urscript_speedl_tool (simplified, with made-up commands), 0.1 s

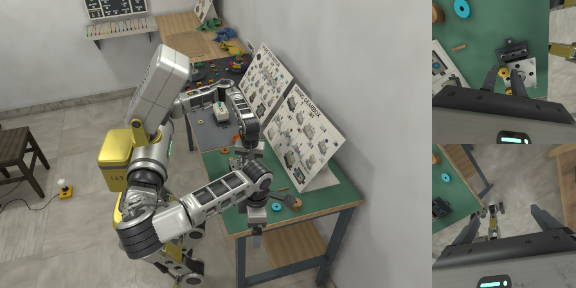R 69 763 497, 0 100 0, 0 0 -100, 110. L 89 924 886, 0 100 1, -97 -1 25, 29. Base. Camera 1055, -3 67 74, 100 5 0

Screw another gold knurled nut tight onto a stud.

right: speedl(in_tool([0.000, 0.000, 0.000, 0.00, 0.00, 0.00]), a=5)
right: rq_move(0)
left: speedl(in_tool([-0.004, -0.001, 0.001, -0.03, 0.00, -2.11]), a=5)
left: rq_move(188)
set_base([0.000, 0.000, 0.00])
